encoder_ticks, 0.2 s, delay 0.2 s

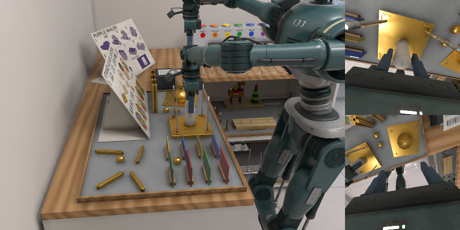R joints 111 66 -99 111 -79 96 -126, 412 -307 270, 0 0 -100, -15 -99 0, 87. L joints 91 2 -105 80 -86 75 -103, 443 -60 106, 0 0 -100, 0 -100 0, 47. Torso joints 486. Base. Camera 613 1070 665, -8 -88 -46, -100 9 -1
3309,2794,923,3306,1154,3145,611,87,3080,2068,850,2953,1068,2901,879,47,486,0,0,2048

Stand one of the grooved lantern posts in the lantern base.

3236,2599,895,3106,1129,3059,543,38,3097,2073,862,2961,1081,2916,880,47,486,0,0,2048
